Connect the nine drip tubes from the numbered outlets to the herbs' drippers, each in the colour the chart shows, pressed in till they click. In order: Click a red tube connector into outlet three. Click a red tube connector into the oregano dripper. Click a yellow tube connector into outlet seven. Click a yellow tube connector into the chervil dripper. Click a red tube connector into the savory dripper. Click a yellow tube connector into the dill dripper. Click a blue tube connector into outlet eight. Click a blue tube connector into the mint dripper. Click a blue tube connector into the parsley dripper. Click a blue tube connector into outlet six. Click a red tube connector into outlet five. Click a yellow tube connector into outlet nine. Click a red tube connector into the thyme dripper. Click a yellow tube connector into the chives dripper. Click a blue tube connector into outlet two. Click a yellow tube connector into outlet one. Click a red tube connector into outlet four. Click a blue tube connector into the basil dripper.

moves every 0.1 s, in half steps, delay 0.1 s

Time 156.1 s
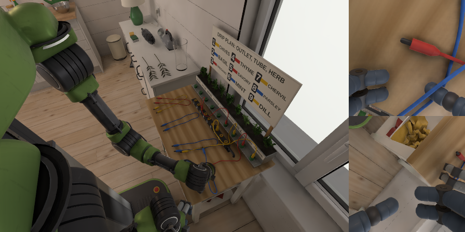C550 R500693279532587537520455587018t500482629i512517630m488517631e411645231 L522711317500600500563500578040t500529629i512472631m488472631e436658346

L504500507
L505496509
L505490509
L504482507
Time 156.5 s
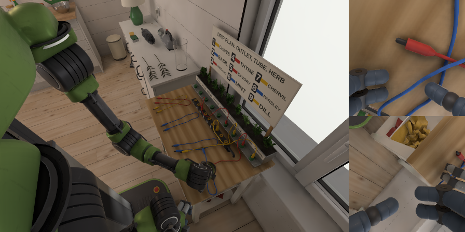C550 R500693279532587537520455587018t500482629i512517630m488517631e411645231 L522711319500600499563501578040t500529629i512472631m488472631e436658347

L502466504
L500448500
L497430499
L496422497
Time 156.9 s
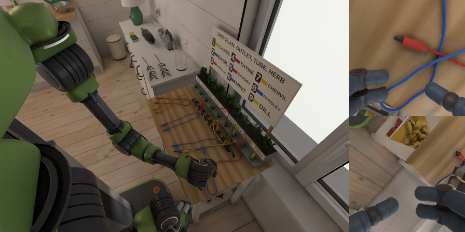C550 R500693279532587537520455587018t500482629i512517630m488517631e411645231 L523704319500600499563500578040t500529629i512472631m488472631e436658347

L495440498
hold
L497490499
hold
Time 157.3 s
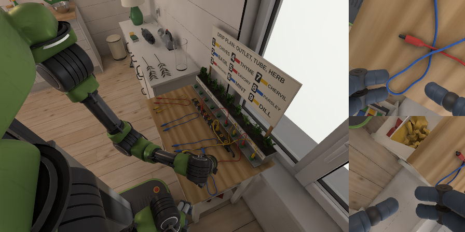C550 R500693279532587537520455587018t500482629i512517630m488517631e411645231 L523695319500600499563500578040t500529629i512472631m488472631e437658346

hold
hold
R507498505506514494500 L481498524494490497500t500492500i500508500m500509500
R517496511512530489500 L461496550489480492500t500498499i500502499m500502499
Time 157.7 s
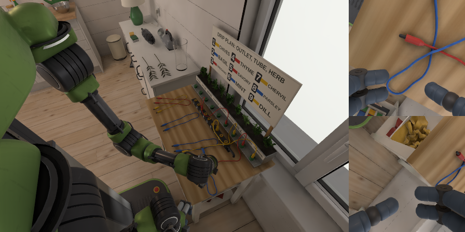C550 R500693279533587537521455587018t500482629i512517630m488517631e411645231 L523695319500600499563501578040t500529629i512472631m488472631e438658346

R529494516519548485500 L439496577479464486500t500491496i500506497m500507497
R535494520523560483500 L426496596475452482500t500495500i500505500m500505500
R539494522527568483500 L417496605469440480500t500497501i500504501m500504501
R539494527530570484500 L415496608470434482500t500498502i500503501m500504501
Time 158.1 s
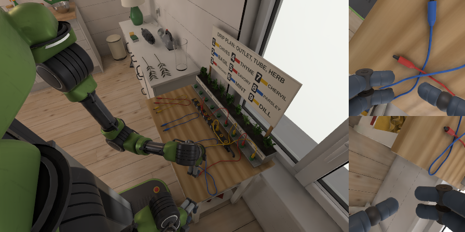C550 R505692281550579535539444573018t500482629i512517630m488517631e412645229 L513695331509599488545506589024t500520628i512479630m488480630e426661353

R537494535534570487500 L417496608471430484500t500498500i500501500m500502500
R531494542537570489500 L417496605475430486500t500491495i500506497m500507497
R523496551540570495500 L418496602478428489500t500498499i500501499m500502499
R514498556542570498500 L421496598479428491500t500495498i500505499m500505499
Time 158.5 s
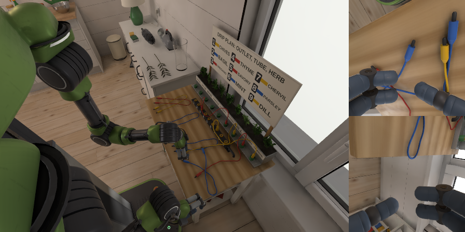C550 R512691287568569525558428539018t500482629i512517630m488517631e418647226 L499694349526594478508520598015t500515627i512483629m488484629e405661361

R507498560542568503500 L423496595481426490500t500503503i500500502m500498502
R501498561542568507500 L426496591482426491500
R495500559542568512500 L426496587485426492500
R492500554541568514500 L423496581485426492500t500502501
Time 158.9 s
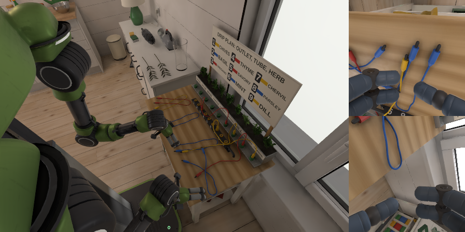C550 R513690297575565512566425495018t500482629i512517630m488517631e428651224 L487693366540590482468533589016t500517629i512484630m488484631e388658359

R491500552541566517500 L415498570486426494500
R490498550538566521500 L409498555486428496500
R491498548537566523500 L405498525486438499500
R490500546536568526500 L407498499487452500500
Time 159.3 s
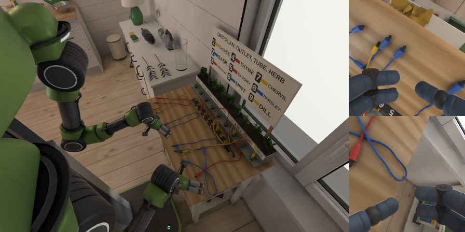C550 R512690306570572498563438453018t500482629i512517630m488517631e436654227 L473693377549587493435541564018t500518629i512484630m488483631e376654350

R491500543536568529500 L421498483490466503500
R491498543534566530500 L438498481493478504500
R493498542533566532500 L463500486495488503500
R495500541531566533500
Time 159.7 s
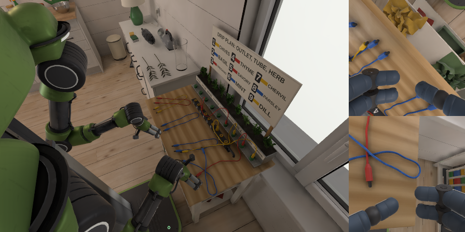C550 R510691313554583489545460420018t500482629i512517630m488517631e442658235 L460692376549587498424544547018t500518629i512484630m488483631e364647345

R496500540529566534500
R496498539530564536500
R496498539529564537500
R495498537527564538500
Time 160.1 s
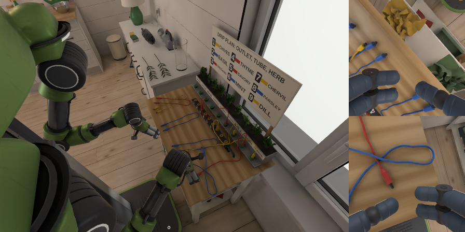C550 R509691321528595489512485402018t500482629i512517630m488517631e447660244 L458693375549587498423544546018t500518629i512484630m488483631e363645344

R495500534525562539500
R496500531525558539500
R496500527521552536500
R497500524517544532500
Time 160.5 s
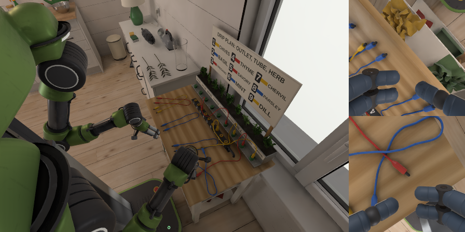C550 R508691326505600496482497402018t500482629i512517630m488517631e449661248 L458693375549587498423544546018t500518629i512484630m488483631e363646344

R497500515511528521500
hold
hold
R500500500500502500500
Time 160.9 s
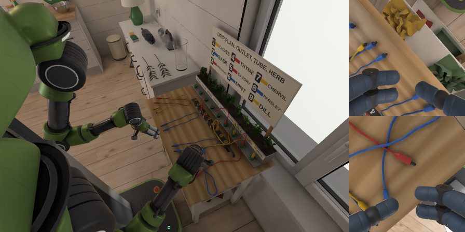C550 R507691329493600502467500406018t500482629i512517630m488517631e450661250 L459693375549587498423544546018t500518629i512484630m488483631e363646344

hold
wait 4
R501500497
hold
hold
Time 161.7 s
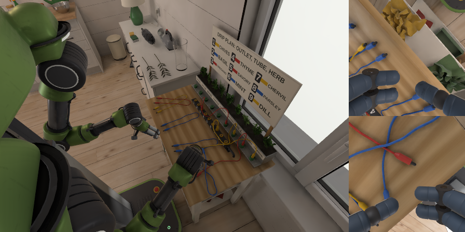C550 R507691329493600502466500406018t500482629i512517630m488517631e450661250 L458693375549587498423544546018t500518629i512484630m488483631e363646344

hold
B500501500
B500510500
B500524500
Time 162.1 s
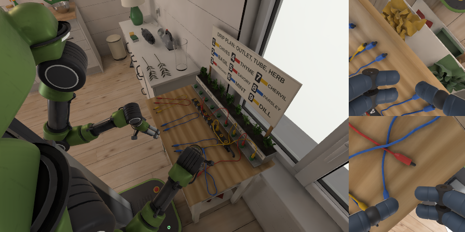C550 R507691329493600502466500406018t500482629i512517630m488517631e450661250 L458693375549587498423544546018t500518629i512484630m488483631e363646344

B500536499
B500538499
B500530499
B500514500
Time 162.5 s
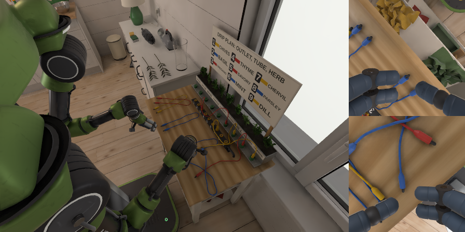C550 R501691343494600502466500406018t500482629i512517630m488517631e445661262 L453693389549587497423545546018t500518629i512484630m488483631e358645356

hold
hold
hold
hold
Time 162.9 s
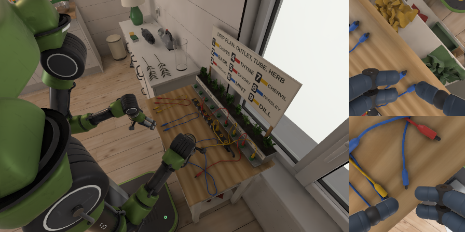C550 R502691342493600503466500406018t500482629i512517630m488517631e443661265 L453692389549587498423544546018t500518629i512484630m488483631e356646360

R496498509
hold
hold
hold
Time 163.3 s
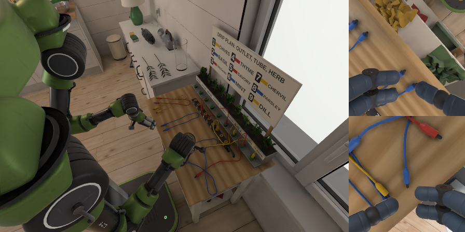C550 R501691344493600502466500406018t500482629i512517630m488517631e443661265 L452693390549587497423544546018t500518629i512484630m488483631e356646359

hold
hold
hold
hold
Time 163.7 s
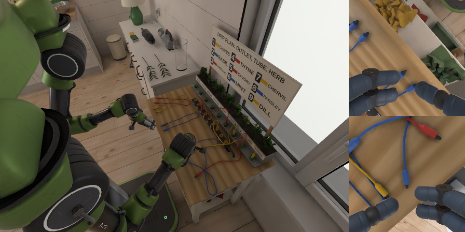C550 R501691344493600502466500406018t500482629i512517630m488517631e443661265 L452693390549587498423544546018t500518629i512484630m488483631e356646359

R500520500
R500544500
R498564501
R498570501
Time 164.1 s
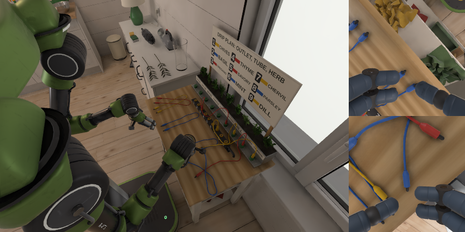C550 R501695344493600502466500406018t500482629i512517630m488517631e443661265 L452693390549587498423544546018t500518629i512484630m488483631e356646359

R498568501
R500562500
R500550500
R500542500
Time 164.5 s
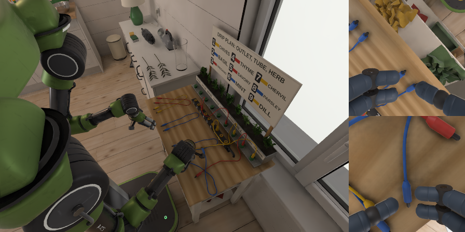C550 R501708344493600502466500406018t500482629i512517630m488517631e442661263 L452693390549587498423544546018t500518629i512484630m488483631e356646359

R499536498
R499532498
R499520498
R500510500
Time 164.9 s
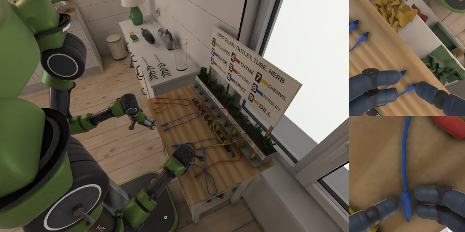C550 R501713344493600502466500406018t500482629i512517630m488517631e441661262 L452693390549587498423544546018t500518629i512484630m488483631e356646359

Rt500499501
Rt500502502i500496501m500496500
Rt500503502m500495500
Rt500503501i500496500m500495500
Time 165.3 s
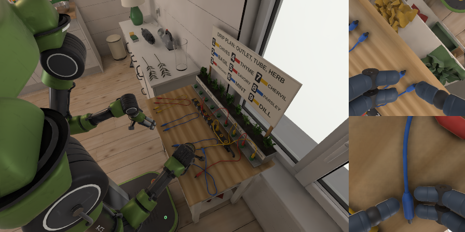C550 R501713345494600503466501406015t500484629i512516630m488515631e441661262 L452693390549587498423544546018t500518629i512484630m488483631e356645359

R498508496t500504501i500495500m500495500
Rt500504501i500495500m500495500
Rt500499501i500495500m500499500
Rt500502499i500498499m500497498
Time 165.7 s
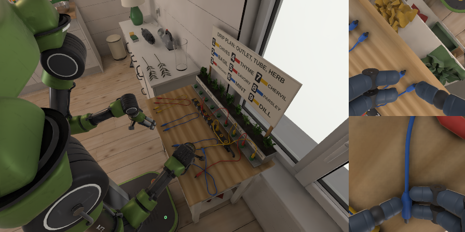C550 R501713345494600503466501406007t500487629i512511631m488511631e441661262 L452693390549587498423544546018t500518629i512484630m488483631e356646359

Rt500509494i500494496m500492495
Rt500516489i500490493m500488492
Rt500516489i500488493m500487492
hold
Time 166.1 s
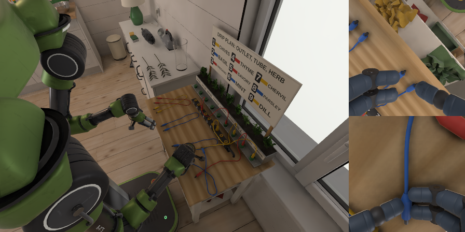C550 R501713345494600503466500406004t500489626i512510629m488510630e441661262 L452693390549587498423544546018t500518629i512484630m488483631e356646359

hold
R498506496
hold
R498504496
R498496496
R498488496
R499476498
